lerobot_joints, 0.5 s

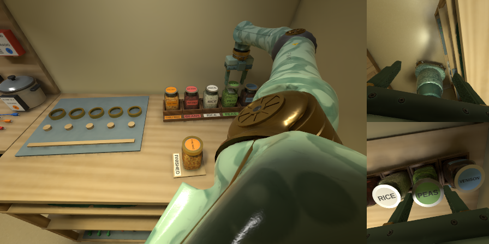R joints 47 94 -60 46 133 -97 36, 227 -784 175, -2 1 -100, -81 -58 1, 66. L joints 62 -23 20 65 40 -164 66, 570 149 186, -3 0 -100, 0 -100 0, 110. Torso joints 402. Base. Head -59 45. Camera 87 -70 582, 36 -61 -70, -86 -51 0
{"right_j1.pos": 47.2, "right_j2.pos": 93.5, "right_j3.pos": -59.9, "right_j4.pos": 45.8, "right_j5.pos": 132.8, "right_j6.pos": -96.7, "right_j7.pos": 35.8, "right_grip.pos": 60, "left_j1.pos": 61.9, "left_j2.pos": -23.1, "left_j3.pos": 20.2, "left_j4.pos": 64.8, "left_j5.pos": 40.4, "left_j6.pos": -163.5, "left_j7.pos": 65.9, "left_grip.pos": 100, "t1.pos": 401.8, "forward.pos": 0.0, "left.pos": 0.0, "turn_left.pos": 0.0, "pan.pos": -59.3, "tilt.pos": 44.7}

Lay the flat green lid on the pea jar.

{"right_j1.pos": 45.8, "right_j2.pos": 91.8, "right_j3.pos": -61.4, "right_j4.pos": 44.8, "right_j5.pos": 132.8, "right_j6.pos": -93.3, "right_j7.pos": 34.7, "right_grip.pos": 57, "left_j1.pos": 61.8, "left_j2.pos": -23.2, "left_j3.pos": 20.3, "left_j4.pos": 64.9, "left_j5.pos": 40.3, "left_j6.pos": -163.6, "left_j7.pos": 65.9, "left_grip.pos": 100, "t1.pos": 401.8, "forward.pos": -0.1, "left.pos": 0.0, "turn_left.pos": 0.0, "pan.pos": -59.3, "tilt.pos": 44.7}
